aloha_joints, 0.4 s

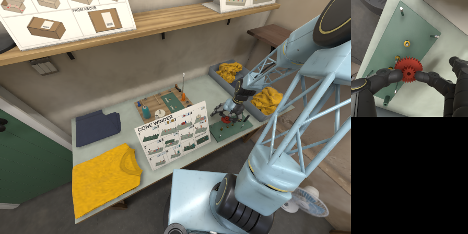R joints 24 25 14 126 -8 29 -64, 565 -95 870, 2 4 -100, 50 86 4, 23, tips 0 -26 158, 30 95 176, 0 21 160, -30 96 176. Torso joints 454. Base. Camera 13 209 1596, 59 5 -81, 9 -100 0
[0.419, 0.445, 0.248, 2.202, -0.143, 0.499, -1.113, 0.15, 0.000, -0.026, 0.158, 0.030, 0.095, 0.176, 0.000, 0.021, 0.160, -0.030, 0.096, 0.176, 0.454, 0.000, 0.000, 0.000]

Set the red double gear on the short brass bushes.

[0.474, 0.438, 0.241, 2.244, -0.150, 0.470, -1.163, 0.06, 0.000, -0.020, 0.156, 0.030, 0.095, 0.176, 0.000, 0.012, 0.157, -0.030, 0.095, 0.176, 0.454, 0.000, 0.000, 0.000]
